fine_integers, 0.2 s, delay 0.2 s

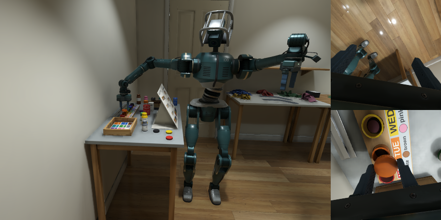R 54 -690 860, 1 0 -100, -3 100 0, 43. L 533 270 1161, 0 1 -100, 71 -71 0, 110. Base. Camera 1455 -254 1299, -95 -7 -29, -8 100 2
5426,-69018,85958,-498,31327,65,4342,53304,26973,116084,-28993,-11970,-73,11000,0,0,0

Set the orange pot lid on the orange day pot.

4143,-69630,84361,-506,31350,27,3766,53341,26942,116043,-28989,-11967,-73,11000,-25,-1,-1
